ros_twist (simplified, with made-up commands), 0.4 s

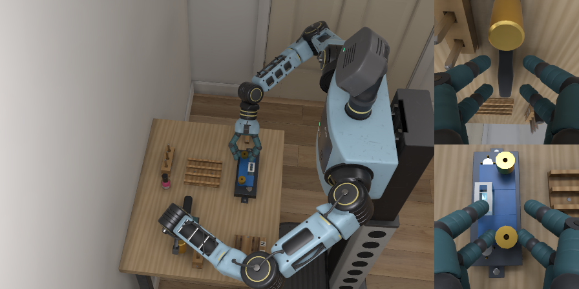R 332 -136 66, 4 64 -77, 100 -5 0, 36, tips 19 -26 131, 19 26 131, -19 18 129, -19 -19 129. L 516 149 74, -1 -35 -94, 100 -2 -1, 32, tips 19 24 131, 19 -24 131, -19 -24 131, -19 24 131. Base. Camera 357 877 1606, 4 -56 -82, -100 -7 0

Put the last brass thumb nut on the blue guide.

right_twist: {linear: {x: 0.005, y: -0.001, z: 0.001}, angular: {x: 0.00, y: 0.01, z: -0.44}}
right_gripper: {position: 0.036}
right_thumb: {thumb_x: 0.000, thumb_y: 0.000, thumb_z: 0.000}
right_index: {index_x: 0.000, index_y: 0.000, index_z: 0.000}
right_middle: {middle_x: 0.000, middle_y: 0.000, middle_z: 0.000}
right_ring: {ring_x: 0.000, ring_y: 0.000, ring_z: 0.000}
left_twist: {linear: {x: 0.000, y: 0.000, z: 0.000}, angular: {x: 0.00, y: 0.00, z: 0.00}}
left_gripper: {position: 0.033}
left_thumb: {thumb_x: 0.000, thumb_y: 0.000, thumb_z: 0.000}
left_index: {index_x: 0.000, index_y: 0.000, index_z: 0.000}
left_middle: {middle_x: 0.000, middle_y: 0.000, middle_z: 0.000}
left_ring: {ring_x: 0.000, ring_y: 0.000, ring_z: 0.000}
cmd_vel: {linear: {x: 0.000, y: 0.000}, angular: {z: 0.000}}
